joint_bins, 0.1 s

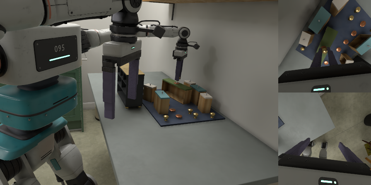R joints 117 28 -94 95 -65 97 -111, 429 -97 261, 0 0 -100, 0 -100 0, 128. L joints 113 69 -117 51 100 -91 156, 446 644 138, 0 -1 -100, -7 -100 1, 23. Torso joints 323. Base. Camera 650 -578 497, -32 88 -36, 93 36 6

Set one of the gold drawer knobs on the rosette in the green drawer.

128 128 128 128 128 128 128 255 128 128 128 127 128 128 128 24 128 128 128 128
